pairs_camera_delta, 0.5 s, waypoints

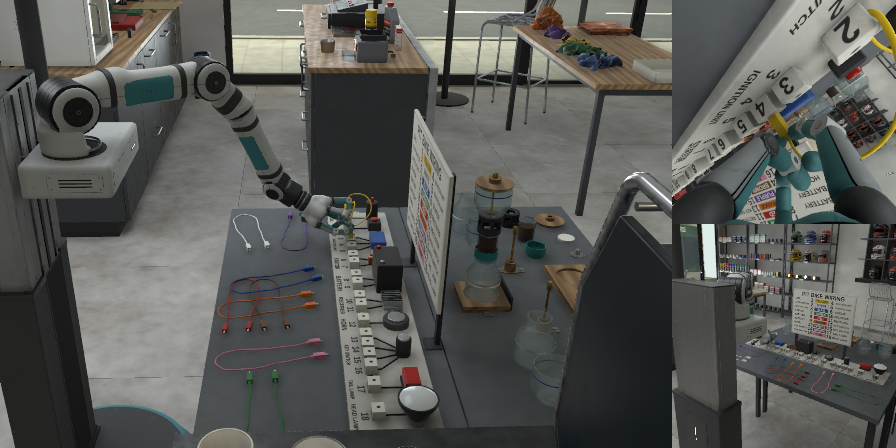R 40 17 2163, 84 51 16, 52 -71 -47, 38, tips 0 28 99, 10 7 141, 16 21 108, -16 21 108, -11 7 141. Base. Camera 1022, 2 -90 -44

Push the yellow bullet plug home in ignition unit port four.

position x=-1 y=+9 z=+3 rotation rx=-0.2 ry=-0.3 rz=+0.6 thumb thumb_x=+0 thumb_y=+0 thumb_z=+0 index index_x=+6 index_y=-3 index_z=+0 middle middle_x=+0 middle_y=+0 middle_z=+0 ring ring_x=+0 ring_y=+0 ring_z=+0 little little_x=-6 little_y=-3 little_z=+0 | base forward=+0 left=+0 turn_left=+0.0
